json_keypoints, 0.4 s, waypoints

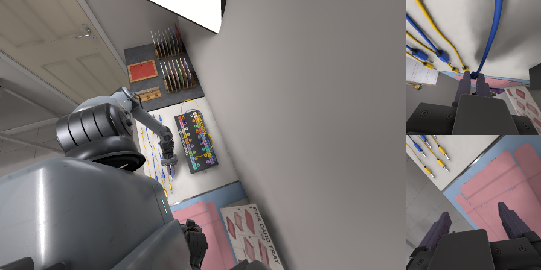R 39 -54 228, -22 17 -96, 78 -57 -28, 94. L 46 241 49, -25 -71 -66, 94 -34 2, 15. Head 64 68. Camera 185 51 994, 16 34 -93, 90 -44 0
{"right": {"points": [65.5, -74.2, 342.9, -5.5, -21.7, 243.7, 83.0, -86.1, 211.7]}, "left": {"points": [75.6, 326.4, 128.1, 62.0, 235.0, 49.6, 29.5, 246.9, 49.0]}, "head": [1.116, 1.187]}

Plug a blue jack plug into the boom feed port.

{"right": {"points": [65.7, -74.5, 342.9, -5.2, -22.0, 243.6, 83.3, -86.5, 211.8]}, "left": {"points": [93.5, 319.8, 193.1, 68.7, 254.3, 95.2, 53.8, 267.3, 92.2]}}
